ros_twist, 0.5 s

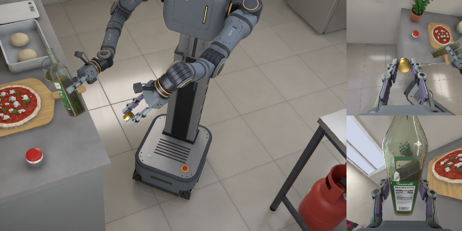R 524 -382 163, 95 -30 -8, -29 -76 -58, 61. L 700 -26 361, 30 -55 -78, -72 -66 19, 31. Camera 1473 291 1337, -64 -15 -75, -33 94 10

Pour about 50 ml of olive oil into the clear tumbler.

right_twist: {linear: {x: 0.121, y: 0.069, z: 0.034}, angular: {x: -0.41, y: 0.08, z: 0.03}}
right_gripper: {position: 0.051}
left_twist: {linear: {x: 0.000, y: 0.000, z: 0.000}, angular: {x: 0.00, y: 0.00, z: 0.00}}
left_gripper: {position: 0.000}
